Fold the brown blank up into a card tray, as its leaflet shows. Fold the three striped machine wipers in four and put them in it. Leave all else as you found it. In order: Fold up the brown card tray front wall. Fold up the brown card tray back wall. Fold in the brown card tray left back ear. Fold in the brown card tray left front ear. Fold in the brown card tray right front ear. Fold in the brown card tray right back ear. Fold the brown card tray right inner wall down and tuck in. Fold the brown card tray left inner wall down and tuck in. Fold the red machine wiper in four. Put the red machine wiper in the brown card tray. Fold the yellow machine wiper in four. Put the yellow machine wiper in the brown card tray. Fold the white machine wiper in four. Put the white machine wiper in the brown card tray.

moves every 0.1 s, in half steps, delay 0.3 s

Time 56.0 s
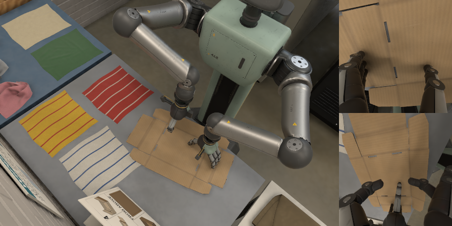C559 R531771394494599491548511587051t500466630i523603629m500534633r477603629e482663434 L568795372500600500422500563126t500576645i523425646m500426647r477426647e616686331

R467500447509498495500t500501500i500500499m500498498r500500499
R469502448508500497500t500504498i500499500m500494497r500499500
R474504447508500497500t500499499i500502498m500505500r500502498e525508467
R475504446508500494500e529508465
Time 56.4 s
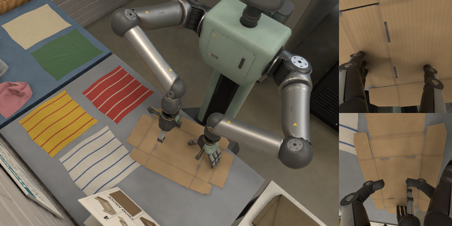C559 R522770384499600498543502590044t500468630i523602629m500529632r477602629e480665435 L568795372500600500422500563126t500576645i523426646m500426647r477426646e616686331

R480506445506500495500t500498500i500504496m500504501r500504496 Li500502501
R483508445508500497500i500504496r500504496
R485508445508500497500
R488508446508500497500
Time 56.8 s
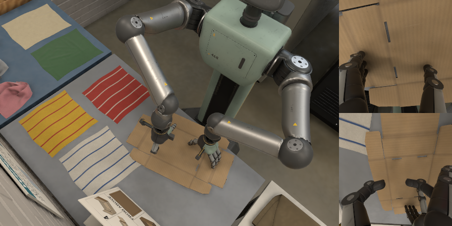C559 R515772371503600506543493590042t500469629i523600631m500529630r477600631e484667429 L568795372500600500422500563126t500576645i523426646m500426647r477426646e616686331

R491510449506500498500
R493510452506500498500
R494510454505500496500
R497508457503500498500
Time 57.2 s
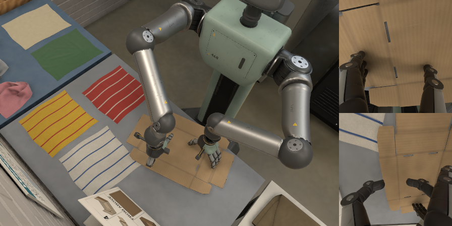C559 R512774359506599512542486590044t500469629i523600632m500530631r477600632e494671419 L568795372500600500422500563126t500576645i523426647m500426647r477426646e616686331

R499504476
R501500494500500500500 Lt500499500i500502501
hold
hold
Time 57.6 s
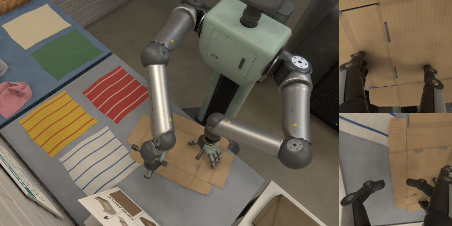C559 R511776349508598516542482589044t500469629i523600632m500530631r477600632e507677410 L568795372500600500422500563126t500576645i523426647m500426647r477426646e616686331

hold
Lm500501500
Rm500494503
Rm500500504
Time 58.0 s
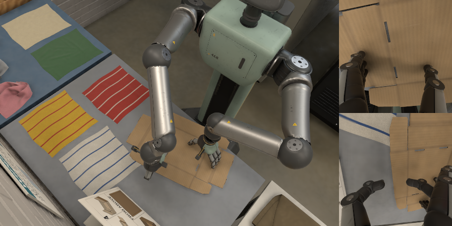C559 R511776348508598516542482589044t500469629i523600632m500530631r477600632e508678409 L568795372500600500422500563126t500576645i523426647m500426647r477426646e616686331

Rm500501504
Rm500512503
Rm500516502 Lr500500501
Rm500516502
Rm500513501 Lm500501501
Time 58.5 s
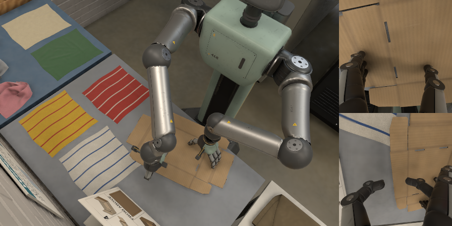C559 R511776348508598516542482589043t500468629i523600632m500529635r477600632e508678409 L568795372500600500422500563126t500576645i523426647m500426646r477426646e616686331

Rm500509502 Li500502500
Rm500507502
Rm500506502
Rm500506502 Lr500501500
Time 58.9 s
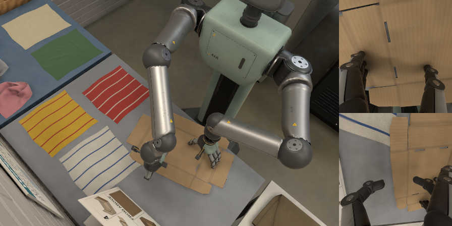C559 R511776348508598516542482589061t500468629i523600632m500547637r477600632e508678409 L568795372500600500422500563126t500576645i523426647m500426647r477426647e616686331

Rm500506501
Rm500506501
Rm500506501 L501492502m500501500r500501500
Rm500506501 L501480502t500498501
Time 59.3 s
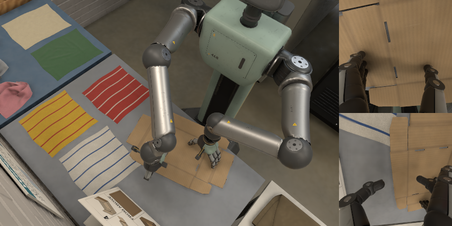C559 R511776348508598516542482589069t500468629i523600632m500555640r477600632e508678409 L568795372500600500422500563126t500576645i523426646m500426647r477426647e616686331

Rm500506501 L501472504t500499501i500500501
Rm500506501 L496466508501496502500i500499500m500499499r500499499
Rm500506500 L488468517500494500500t500501500m500499500
Rm500506500 L478470530500492500500r500499500
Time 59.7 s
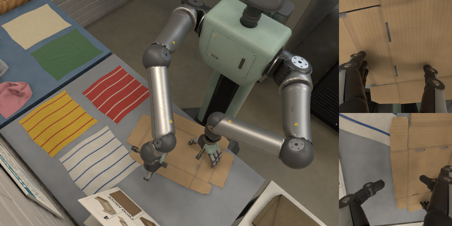C559 R511776348508598516542482589077t500468629i523600631m500562641r477600631e508678409 L568792372500600501422500563126t500575645i523427647m500427647r477427647e617685331

Rm500506500 L469472545500490500500
Rm500506500 L462474555500490500500
Rm500506500 L458478563500490500500
Rm500506499 L461486564500488500500
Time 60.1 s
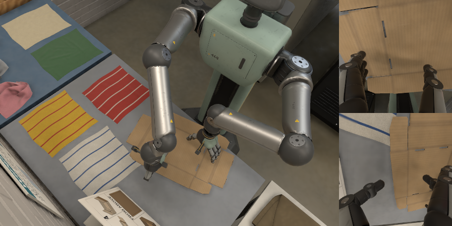C559 R511776348508598516542482589083t500468629i523600631m500568641r477600631e508678409 L566786376500600501420499560126t500576645i523427647m500426647r477426646e614681332

Rm500507499 L470494562500488500500e435498533
Rm500507498 L476500564500488500500
Rm500506498 L484506558500488500500
Rm500506498 L491512550500488500500
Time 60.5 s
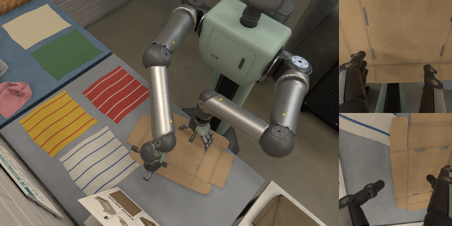C559 R511776348508598516542482589091t500468629i523600631m500576641r477600631e508678409 L557782388500600501415499553126t500576645i523426647m500426647r477426647e601680337

Rm500506498 L496518536500492500500
Rm500505498 L499524518500496500500
Rm500505498 L502522506
Rm500505497
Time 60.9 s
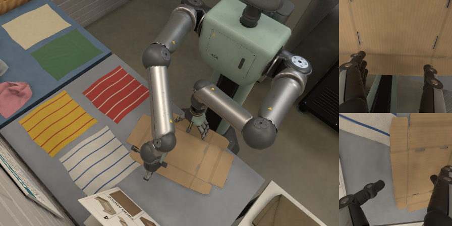C559 R511776348508598516542482589099t500469629i523600631m500585639r477600631e508678409 L553784401500600501410500544126t500576645i523426647m500426647r477426647e589681344

Rm500505497 L501502502
Rm500505497
hold
Rm500503499 L501500502
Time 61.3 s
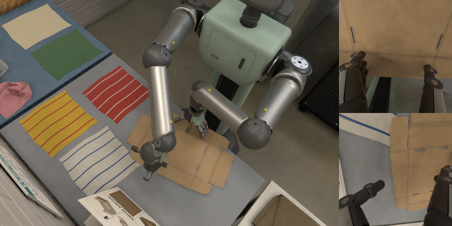C559 R511776348508598516542482589105t500468629i523600631m500591636r477600631e508678409 L553787402500600501410500543126t500576645i523426647m500426647r477426647e586684345

Rm500503498 L501502502498500501500
Rm500503498 L501506502
Rm500504497 L501506504
Rm500503498 L501506504
L501506504
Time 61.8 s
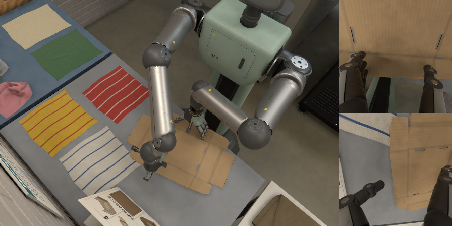C559 R511776348508598516542482589111t500468629i523600631m500597633r477600631e508678409 L553788402500600500410500543126t500576645i523426647m500426647r477426647e586685345

L501506504
L501506504
L504506505
L504506505r500501500
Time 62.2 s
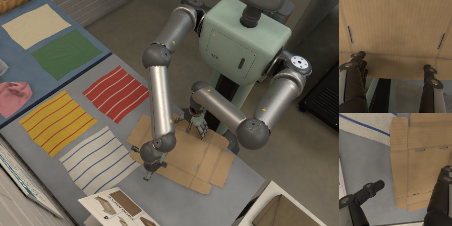C559 R511776348508598516542482589115t500468628i523600631m500600630r477600631e508678409 L553789402500600500410500543126t500576645i523426647m500426647r477426647e585686345

L504506505
L502506506
hold
hold
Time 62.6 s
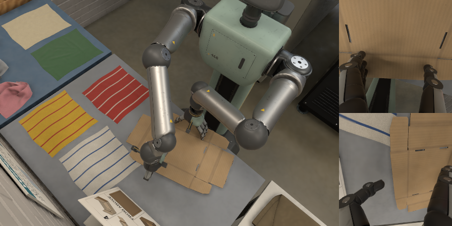C559 R511776348508598516542482589115t500468629i523600631m500601630r477600631e508678409 L554791403500600500410500543126t500576645i523426647m500426647r477426647e585687346

hold
hold
hold
L501500502
L503500500
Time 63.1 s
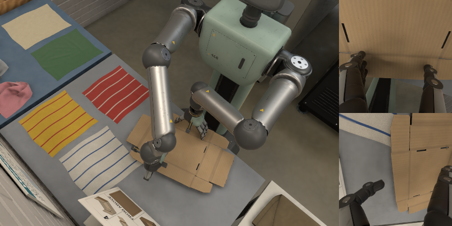C559 R511776348508598516542482589115t500468629i523600631m500601630r477600631e508678409 L554792403500600500410500543126t500576645i523426647m500426647r477426646e584688346

hold
Lr500501500
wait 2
R502508506
R503516508502500499500 L502502503
R505524509503500500500
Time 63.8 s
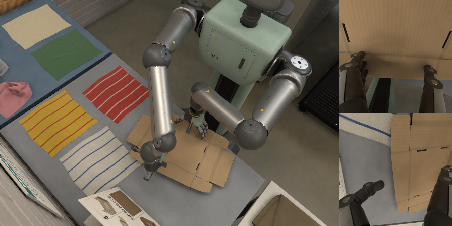C559 R511776348508598516542482589115t500468629i523600631m500601630r477600631e508678409 L554792403500600500410500543126t500576645i523426647m500426647r477426646e585688346

R506530508503500500500 L500502503
R506534511504500499500 L500502503r500500501
R505536509
R505538509503500498500 L501502502r500501501
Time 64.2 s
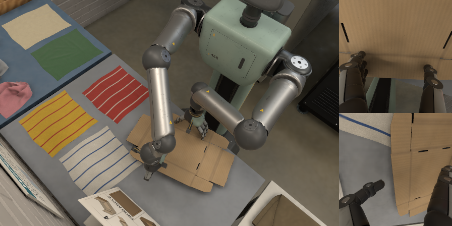C559 R511779349508598517542481589115t500468629i523600631m500601630r477600631e508680409 L554792403500600500410500543126t500576645i523426647m500426647r477426646e584688346

R503538508 L501502502
R504536505 L501502502
R502532506501500502500
R502526506 L501502502
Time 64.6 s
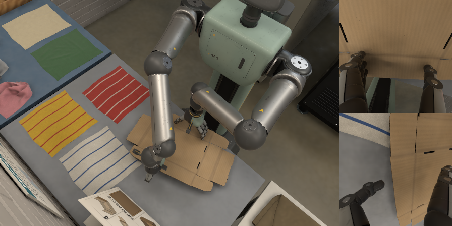C559 R512787351510598520542478588115t500468629i523600631m500601630r477600631e510686407 L554793404500600500410500543126t500576645i523426647m500426647r477426647e584688346

R502520503
R502510503
hold
hold
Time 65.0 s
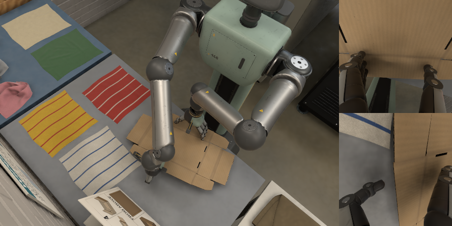C559 R512795351509597521542477588114t500469628i523600631m500601630r477600631e512692406 L554793404500600500410500543126t500576645i523426647m500426647r477426647e584689346

hold
R500498503 Lr500500499
R501498504
R505498509
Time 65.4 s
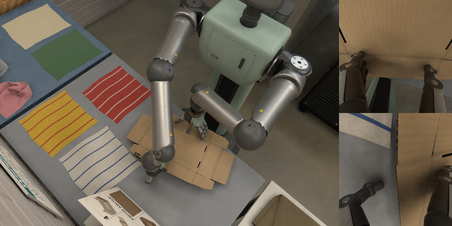C559 R512796351509597521542477588115t500468629i523600631m500601630r477600631e512693406 L554793404500600500410500543126t500576645i523426647m500426647r477426647e584689346

R507498515
R508498519e481504508
R508496524e477506513
R510496525e477498510 Lr500500501
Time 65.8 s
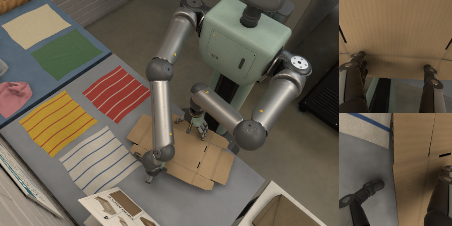C559 R513796352509597521541477588115t500468629i523600631m500601630r477600631e511692406 L554793403500600500410500543126t500576645i523426647m500426647r477426646e584689346

R510496525e476496508
R512500521e482498506
R508498517
R505496509
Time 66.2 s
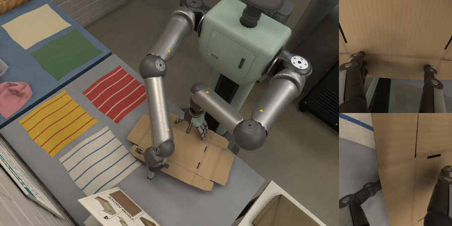C559 R515796356509597521542478588115t500468629i523601631m500601630r477601631e506691409 L554793403500600500410500543126t500576645i523426647m500426647r477426646e584689346

hold
hold
hold
hold
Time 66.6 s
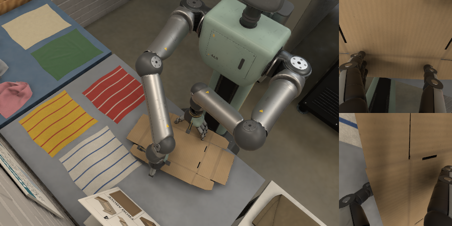C559 R516796359509597521542477588115t500468629i523601631m500601630r477601631e502690411 L554793404500600500410500543126t500576645i523426647m500426647r477426647e584689346

L500494500
L500488500
L502484499
L502482499
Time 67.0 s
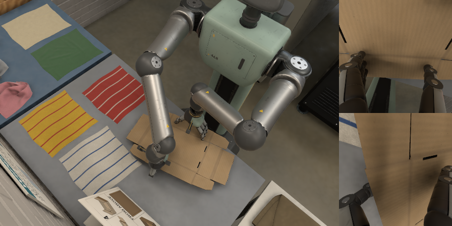C559 R516796359509597521542477588114t500469628i523601631m500601630r477601631e502690411 L554793404500600500410500543126t500576645i523426647m500426647r477426647e584689346

L503478495
L508476491
L513482490500498500500
L516490488
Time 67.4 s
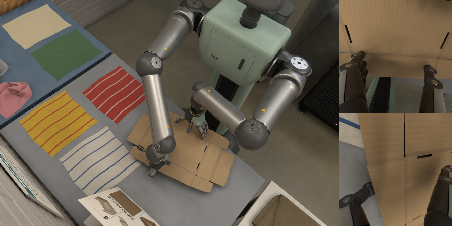C559 R516796359509597521542477588115t500468629i523601631m500601630r477601631e502690411 L554790403500600500410500543126t500576645i523426647m500426647r477426647e585687345

L518494484
L524494482
L527494479
L530496477498498501500e534488481
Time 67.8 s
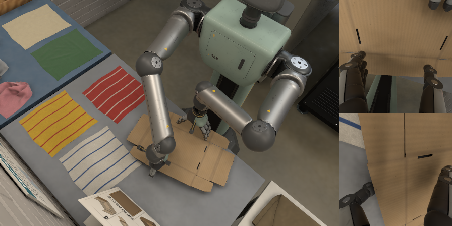C559 R516796359509597521542477588115t500468628i523601631m500601630r477601631e502690411 L557787400500600500410499543126t500576645i523426647m500426647r477426647e589684343

L530498477e535488480
L528498478e538496480
L525498480
L518498481499498498500
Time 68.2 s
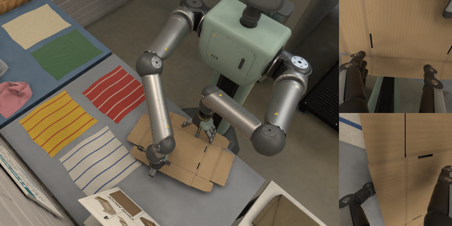C559 R516796359509597521542477588115t500468629i523601631m500601630r477601631e502690411 L563786395499600500409499542126t500576645i523426647m500426647r477426647e596683339

L511498481
L504498482
L496498478
L489500473
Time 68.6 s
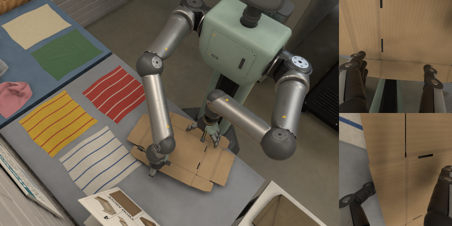C559 R516796359509597521542477588115t500468629i523601631m500601630r477601631e502690411 L567786390499600500409500541126t500576645i523426647m500426647r477426647e603682336

L487500470
L485500468
L483500468500500500500
L484502470
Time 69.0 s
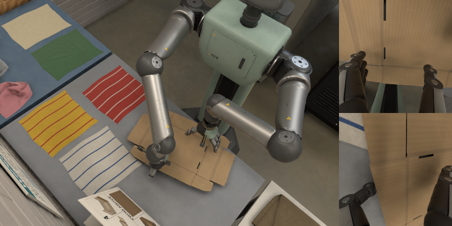C559 R516796359509597521542477588115t500468629i523601631m500601630r477601631e502690411 L566786384500600500409500541126t500576645i523426647m500426647r477426647e607682334

L485502471
L486502475
L488502481
L492504483
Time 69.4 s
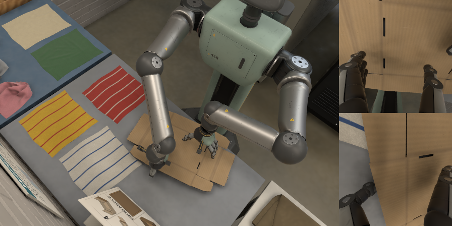C559 R516796359509597521542477588115t500468629i523601631m500601630r477601631e502690411 L563786377500600500409500541126t500576645i523426647m500426647r477426647e610682333

L495508487
L494510489
L494510492
L495510494
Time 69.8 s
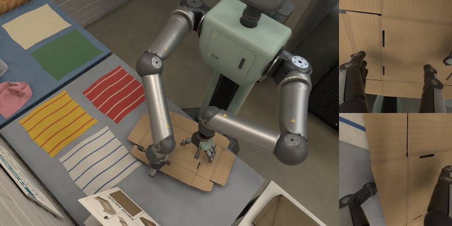C559 R516796359509597521542477588115t500468628i523601631m500601630r477601631e502690411 L560788372500600500409500541126t500576645i523426647m500426647r477426647e612682333

L498506497
hold
hold
hold
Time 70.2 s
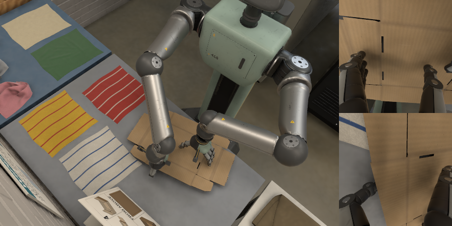C559 R516796359509597521542477588115t500468629i523601631m500601630r477601631e502690411 L559790370500600500409500541126t500576645i523426647m500426647r477426647e612684332

hold
hold
L500506503
L500516503
L501520502
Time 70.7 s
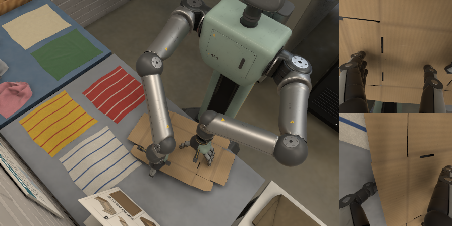C559 R516796359509597521542477588115t500468629i523601631m500601630r477601631e502690411 L559790370500600500409500541126t500576645i523426647m500426647r477426647e612684332

L501520502
L501522502
L501524502t500499500
L501522502
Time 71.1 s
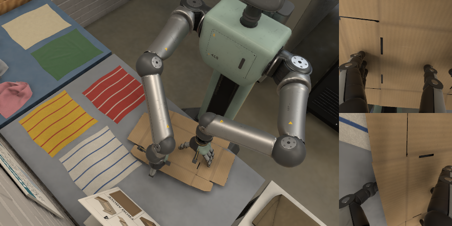C559 R516796359509597521542477588116t500467630i523601631m500601630r477601631e502690411 L559793370499600500409500541126t500576645i523426647m500426647r477426647e611686332

L502522503m500501500
L502524503t500498500
L504524502r500503501
Lt500498501m500503501
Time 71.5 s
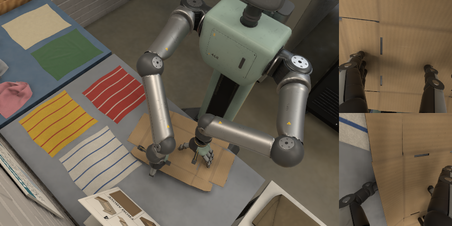C559 R516796359509597521541477588117t500466630i523601630m500601630r477601630e503690410 L559795370500600499409500541126t500577644i523425646m500425646r477424646e610688332

L504522502i500502501r500504501
hold
Lt500497502m500504502r500504502
L504520502r500505502
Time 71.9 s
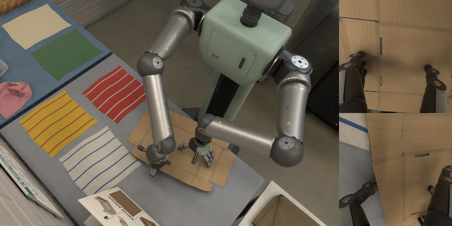C559 R516796359510597521541477588116t500467630i523601630m500601630r477601630e503691410 L559795370500600499409500541126t500577644i523425646m500424646r477424646e610688332

Li500503502
Lt500496502
Lm500504502r500506503
Lm500505502
Li500503501
hold
Lt500495502r500507503
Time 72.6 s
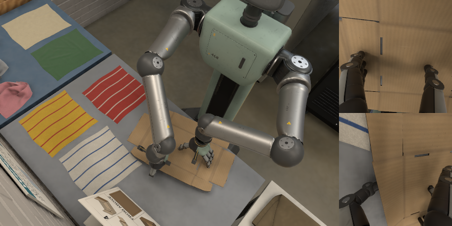C559 R516796359509597521541477588116t500467630i523601630m500601630r477601630e503690410 L559795370500600499409500541126t500577645i523425647m500425646r477425646e610688332

hold
R500490503497500500500
R501486504497502500500 Li500503501m500505502
R502482506
R502482509 Lt500494503m500506502
R503480510498500501500 Lr500508503
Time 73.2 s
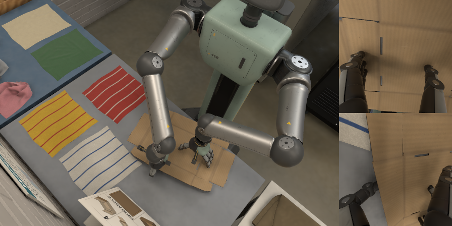C559 R516796359510597521541477588117t500466630i523601630m500601630r477601630e502690411 L559795370500600499409500541126t500577644i523426647m500425646r477425646e610688333

R504480512 Lr500508502
R507480515 Lt500493503i500503501
R508482517
R506482518
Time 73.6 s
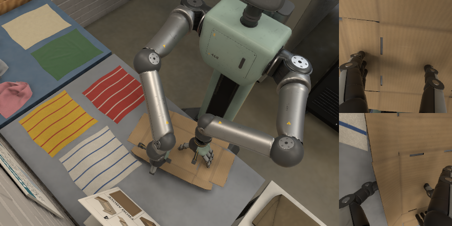C559 R517793361510597520542478588118t500465631i523602630m500601630r477602630e500688412 L559795370500600499409500541126t500577645i523426647m500426646r477425647e610688333

R506482518 Lr500508503
R508484519 Lt500492503
R509486521
R510490523
